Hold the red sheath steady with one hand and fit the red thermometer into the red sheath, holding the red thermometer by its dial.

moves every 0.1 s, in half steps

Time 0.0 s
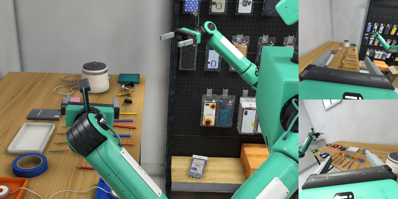C523 R521609664420507440440498580110e635662673 L461603491490507599599509509110e533661416

R503498499500500500460 L503498499500500500460
R504498497523498517460 L499508511497494496460
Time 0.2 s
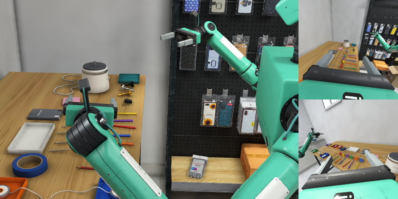C523 R521610664420507440440495580095e635662673 L461603491489507599599508510089e533661416

R502498496560494544460 L494526528495482493463
R501496498581492560464 L491538538491476491500
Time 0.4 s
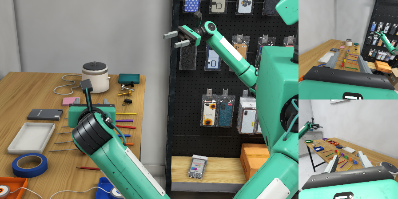C523 R521609664420508440442462572056e632665672 L460607495482510598598505518063e534662415

R501498498585492565500 L490540540492474489500
R503498499587492566500 L491538541492474489500
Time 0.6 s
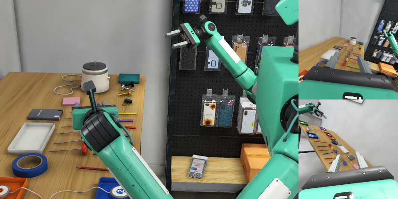C523 R521610664420508440454428553048e628669670 L459611500473514595596501527063e535664414

R503498499587492566500 L492538539491474491500
R502498496587492566500e467522486 L492538539490474490500
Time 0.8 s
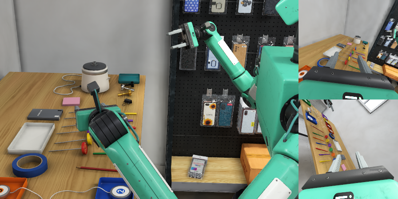C523 R521609664420507440474406524048e623672668 L457616505464519591593499537063e536664414

R502498496587492566500 L491540541491472488500
R503498499587492566500 L491538541492472489500
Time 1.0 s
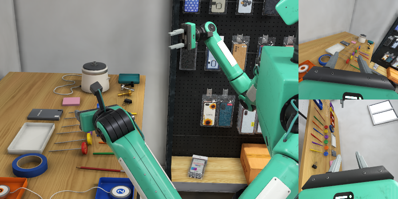C523 R521609664420507440492400499048e619674666 L456619508458523588590497544063e536664414

R503498499587494566500 L492540539492474489500e491510525
R502498496587494566500 L491540538491474488500
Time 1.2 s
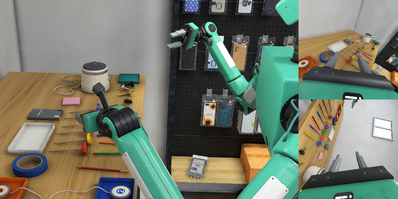C523 R521609664420507441523412459048e615677664 L455625514449529581583494555063e536665416

R502498496588492564500 L491540536491474488500
R501498498588492564500 L493538537492474489500
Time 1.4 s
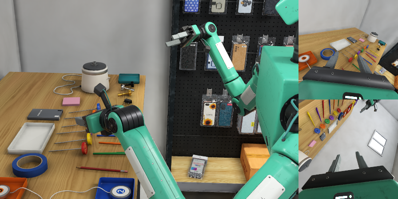C523 R521609664420507440543438434048e611679662 L454629518442534574577492563063e534666420

R503496499587492566500 L493538537491474491500
R503496499587492566500 L493538537490474490500
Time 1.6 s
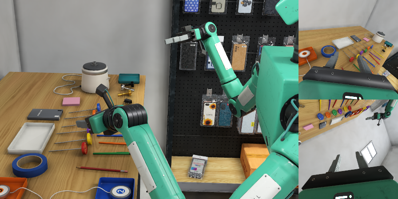C523 R521609664420507440557476421048e607680661 L453634523437538567570492571063e532668425

R502498496587492566500 L493538537491474488500
R502498496587494566500 L493538537491474488500
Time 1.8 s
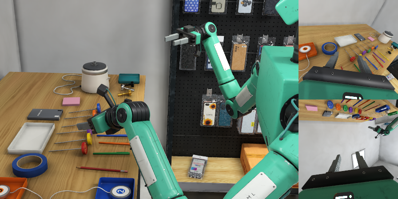C523 R521610664420507440560517422048e603681659 L452638528432544559562491578063e530670431

R502498496587494566500 L493540537492474489500
R502496496588492564500 L493540537492474489500
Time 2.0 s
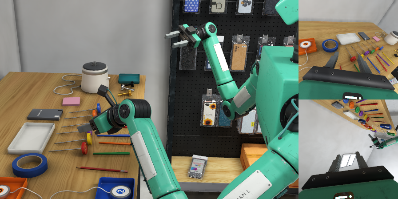C523 R521610664420507440553555436048e600682657 L451643532429548551554491584063e529671438

R504498497588492564500 L495540538491474488500
R503498499587492566500 L497540539490474490500
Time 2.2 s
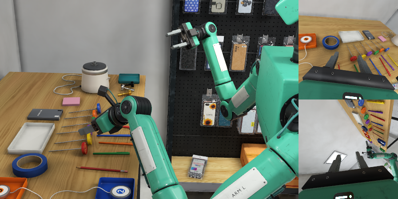C523 R521610664420508440537584461048e597683656 L450648537427553542545492589063e527672445

R501498498587494566500 L496542541490474490500e476488556
R502496496587494566500 L495544543491474488500e464464540
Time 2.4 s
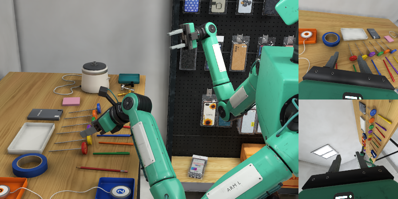C523 R521610664420507441515599492048e594683655 L449653542425558532536494593063e525671451

R502496496587492566500 L496544545492474489500e456444531
R490512481573492542500 L496546545492474489500e456438535
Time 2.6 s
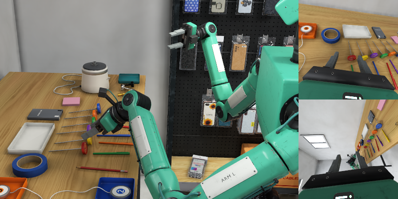C523 R520610664420508440492597524048e591684654 L448658547425562523526496597063e520665454

R474536456552496510500 L495546547492474489500e461446550
R464550441540500490500 L497542544491478491500e474460556
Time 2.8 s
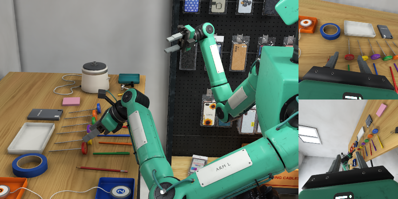C523 R516615658421519442492591541048e592684654 L447664552426565513516498599063e516659460

R461554438534500484500 L499534536493482492500e485472553
R462554436534500484500 L502520522497488494500e491484536
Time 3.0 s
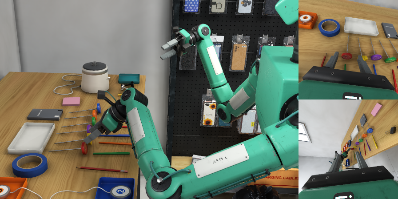C523 R513620653422528444496587549048e593684654 L447667555426567508511500599063e514656465

R461554438535500483500
R460552439535500483500
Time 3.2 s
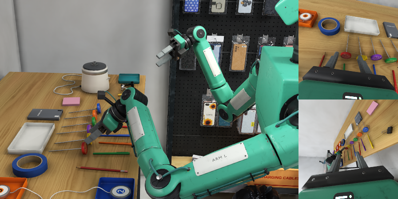C523 R508626646424540449501580561048e594683655 L447668556427568506509500600063e514655467

R462552440534500484500
R462554440534500484500 L501498498
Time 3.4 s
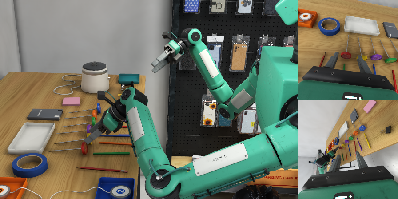C523 R502634638428554457507568573048e595681657 L447668556427568506509500600063e514655467

R462552440534500484500
R461550442535500485500e470472518
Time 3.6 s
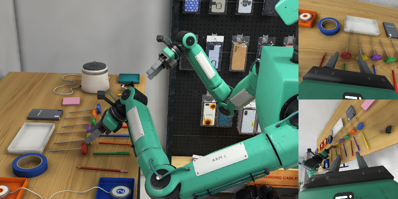C523 R498640632432564464511557581048e593679660 L447668556427568506509500600063e514655467

R463550443535500485500e458474509
R463552443535502483500e450474504
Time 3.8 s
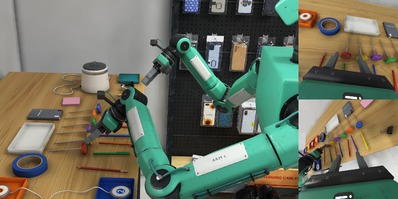C523 R493646626436572474514545588048e589676661 L447668556427568506509500600063e514655467

R463552443535502483500e442476498
R464552446534500484500e436482488
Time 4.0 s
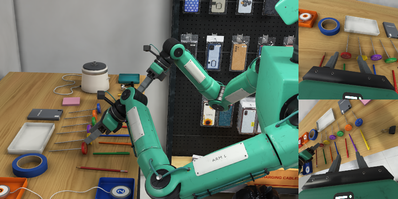C523 R489652620441579484517532593048e583673661 L447668556427568506509500600063e514655467

R464552446534500484500e433482484
R465554447534500484500e435470490
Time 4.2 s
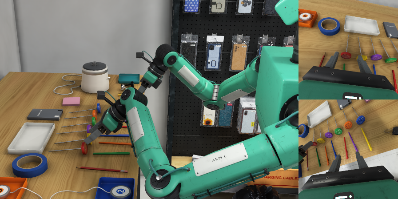C523 R485659614446584495519518597048e576671659 L447668556427568506509500600063e514655467

R465554447534500484500e434474480
R476540460526500489500 L503498499
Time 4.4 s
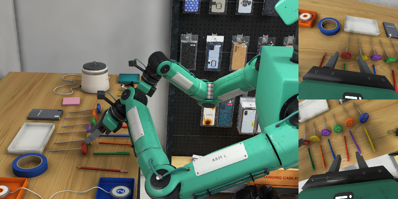C523 R481665609451587506519505598048e568668657 L447668556427568506509500600063e514655467

R487520477515500494500
R498506492
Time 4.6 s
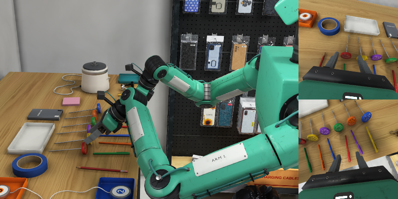C523 R480666608453588509520500598048e565667655 L447668556427568507509500600063e514655467

R502500496e494490506
R502498496500500500500e497488510
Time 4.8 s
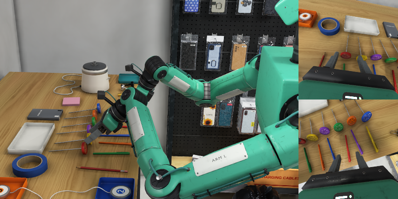C523 R480667608453588509520500598048e565667656 L447668557427568506509500600063e514655467

hold
hold
hold
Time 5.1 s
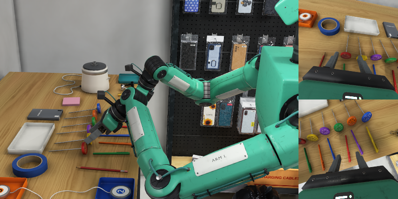C523 R480666607453588509520500598048e564666656 L447668556427568506509500600063e514655467

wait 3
R504496497 L504496497
hold
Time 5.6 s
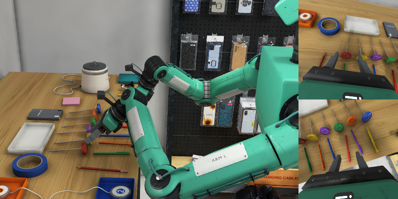C523 R480666607453588509520500598048e564666656 L447668556427568506509500600063e514655467

hold
R499500497500500500480 L499502497500500500492
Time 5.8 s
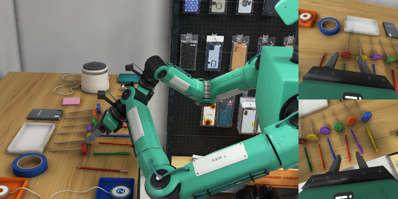C523 R480666607453588509520500598048e564666656 L447667556427568507509500600063e514655467

R482514499 L491520495500498500500e493486492
R461530504 L482540490e488474484
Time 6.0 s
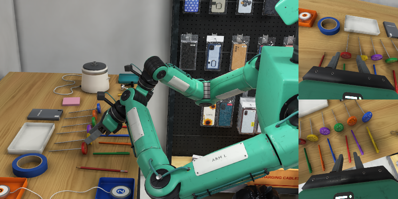C523 R479667607453588509520500598034e564666656 L447668556427568506509500600055e513654467

R447540505 L475546491500498500500e487472486
R443544508502502501500 L478542495e489478494
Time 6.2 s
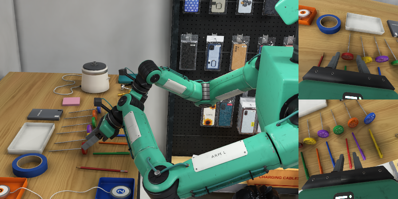C523 R472672608453588509520500598028e563667654 L443675555427568505507500600055e512651465

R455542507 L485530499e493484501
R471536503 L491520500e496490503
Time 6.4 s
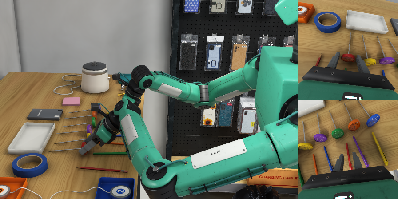C523 R467678609453588510520500598028e562668653 L441679555427568505507500600055e511649465

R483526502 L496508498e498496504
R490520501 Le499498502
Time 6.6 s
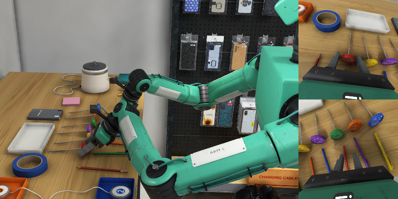C523 R465681610453588510520500598028e562669652 L441680555427568505507500600055e511648465

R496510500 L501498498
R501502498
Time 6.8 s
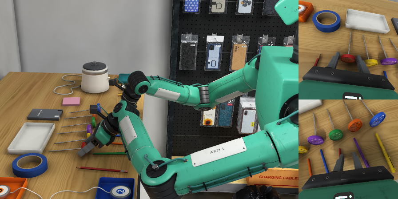C523 R464683610453588510520500598028e562669652 L440680555427568505507500600055e510648465

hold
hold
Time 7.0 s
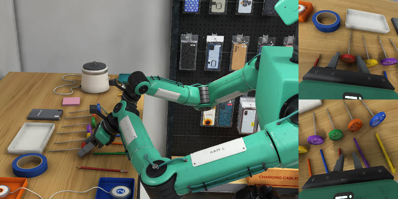C523 R464683610453588510520500598028e562669652 L440680555427568505507500600055e510648465

R511474492
R519454486500502500500
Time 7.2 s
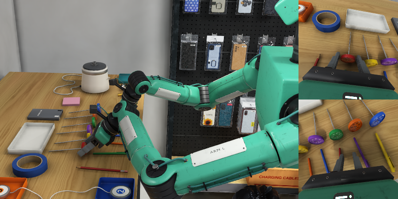C523 R465681610453588510520500598028e562669652 L440680556427568505507500600055e510648465

R516462470500510500500
R508482456500516500500
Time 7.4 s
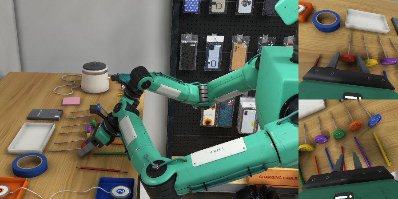C523 R466677608453587511522500598028e560668651 L440680556427568505507500600055e510648465

R494508465500514500500
R487528486
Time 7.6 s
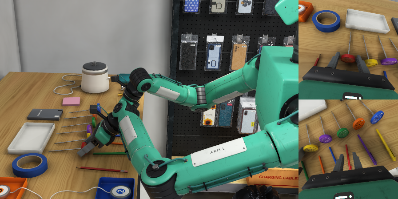C523 R466677603454587514529500596028e557669647 L440680555427568505507500600055e510648465

R488532500500502500500
R493522501
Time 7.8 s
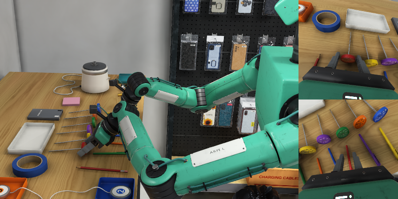C523 R464681603454588514530500595028e557670646 L440681556427569505507500600055e510648465

R496510500
hold
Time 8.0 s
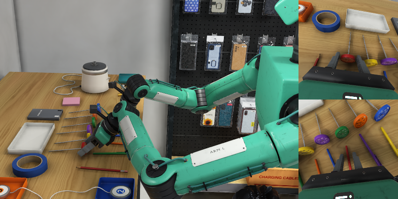C523 R464683603454588514530500595028e558670646 L441680556427568505507500600055e510648465

hold
hold
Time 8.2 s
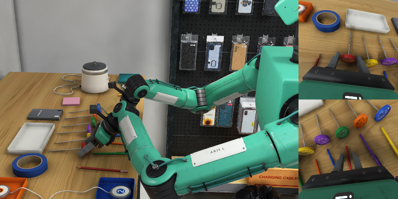C523 R463683603454588514530500595028e558670646 L440680555427568505507500600055e510648465

R503498499500500500472 L501498498500500500460
L502498496500500500460
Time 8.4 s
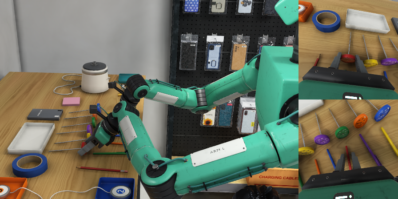C523 R464683603454588514530500595011e558670646 L440680555427569505507500600044e510648465

L504498497500500500460
R502496496 L503498499500500500490
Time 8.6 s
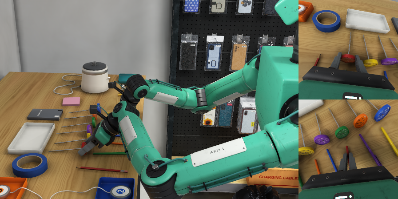C523 R464683603454588514530500595007e558670646 L441680555427569505507500600043e510648465

R502490496 L501492498502500501490
R501462498e483492493 L501460498502500501490e482454495
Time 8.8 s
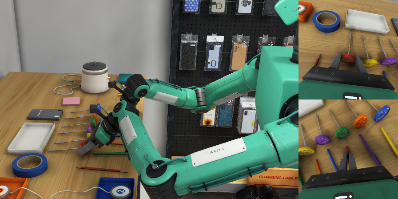C523 R464681603454588514530500595007e557670646 L441679555427568506507500600043e510648464

R497430496500502500500e469480490 L504426497e469412490
R481420489493508501500e455474478 L515410494497506501500e476420485
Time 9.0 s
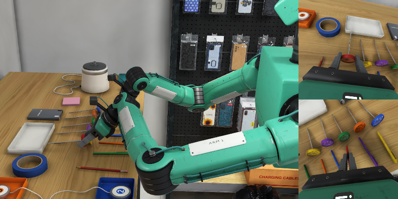C523 R463675603454588514530500595007e555668646 L441672555427568506507500600043e507639463

R459428482485512503500 L530414491497512501500e488448473
R443448475479516505500 L549430486499520502500
